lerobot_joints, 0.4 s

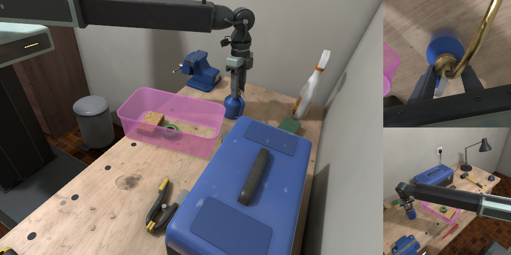R joints -31 368 -7 -83 42, 857 445 112, 17 -4 -98, 19 98 0, 40. Torso joints 684. Camera 1036 -319 564, -32 69 -65, 87 48 8
{"j1.pos": -30.7, "j2.pos": 368.0, "j3.pos": -6.8, "j4.pos": -82.6, "j5.pos": 42.4, "grip.pos": 36, "t1.pos": 684.0}

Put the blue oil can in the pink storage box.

{"j1.pos": -30.7, "j2.pos": 367.1, "j3.pos": -6.8, "j4.pos": -82.6, "j5.pos": 42.4, "grip.pos": 0, "t1.pos": 684.0}
